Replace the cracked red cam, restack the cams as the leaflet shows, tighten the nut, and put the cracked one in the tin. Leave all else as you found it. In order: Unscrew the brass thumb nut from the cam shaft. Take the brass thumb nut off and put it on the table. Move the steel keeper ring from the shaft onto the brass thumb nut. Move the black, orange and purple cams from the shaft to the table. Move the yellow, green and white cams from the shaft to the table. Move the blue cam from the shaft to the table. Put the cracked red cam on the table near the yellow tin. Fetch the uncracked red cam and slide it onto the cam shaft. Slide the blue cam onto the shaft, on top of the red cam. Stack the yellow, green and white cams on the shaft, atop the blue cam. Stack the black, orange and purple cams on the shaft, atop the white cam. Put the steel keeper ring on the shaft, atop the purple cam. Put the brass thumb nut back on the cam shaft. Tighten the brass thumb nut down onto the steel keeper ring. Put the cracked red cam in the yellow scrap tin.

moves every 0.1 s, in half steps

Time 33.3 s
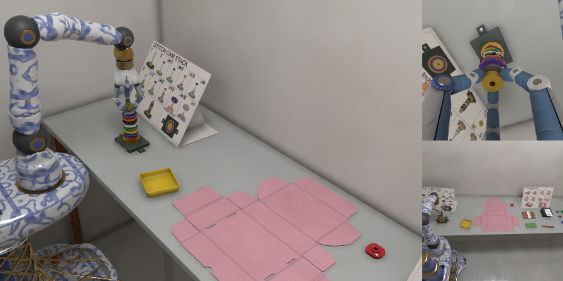C533 R428695610500600500402500520026t500479646i518510647m482511647e368612560

R500500500500396500500
R500498500500404500500
R500494500500442500500
R500492500500480500500
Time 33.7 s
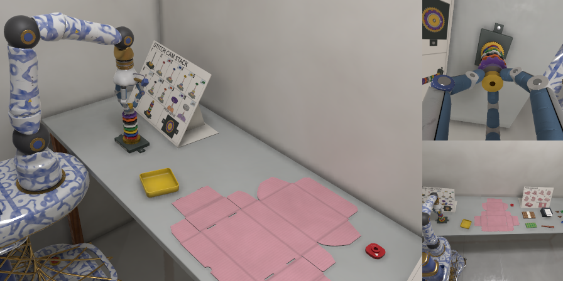C533 R428695610500600500409500459026t500479646i518510647m482511647e367612560

hold
hold
hold
R501488498
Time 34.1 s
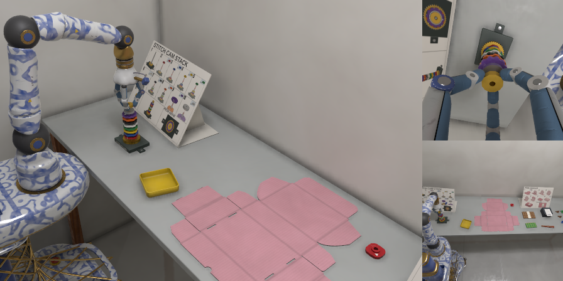C533 R428694610500600500411500455026t500479646i518510647m482511647e367612560

R498478491500504500500
R494486471500512500500
R490502447500520500500i487495494m511493495
R487526430500528500500
